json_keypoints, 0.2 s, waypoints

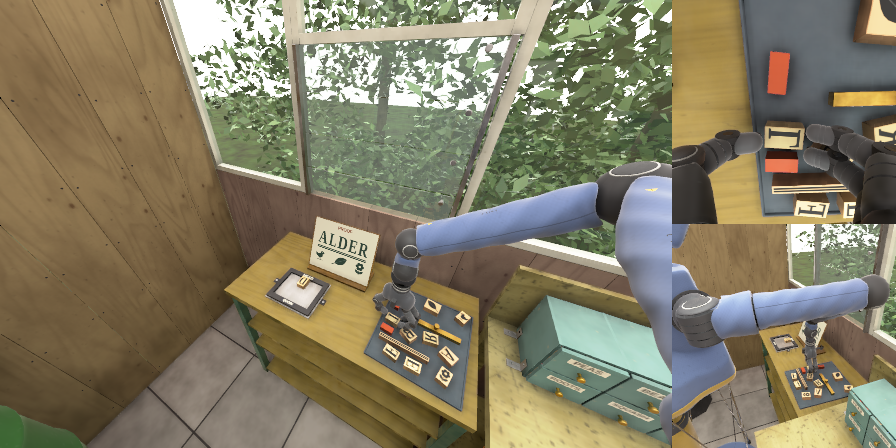R 649 -151 882, -1 0 -100, -51 -86 0, 49, tips 0 -36 159, 15 35 161, -15 35 161. Camera 146 4 1665, 81 10 -58, 12 -99 0
{"arm": {"points": [649.6, -150.7, 1001.6, 666.2, -121.1, 881.5, 631.5, -180.3, 881.7], "thumb": [0.0, -36.3, 158.5], "index": [15.2, 34.8, 160.7], "middle": [-15.2, 34.9, 160.6]}}

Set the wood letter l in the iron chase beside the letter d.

{"arm": {"points": [649.1, -150.6, 997.9, 666.0, -121.1, 877.9, 631.4, -180.1, 878.0], "thumb": [0.0, -36.2, 158.6], "index": [15.2, 34.9, 160.6], "middle": [-15.2, 34.9, 160.5]}}
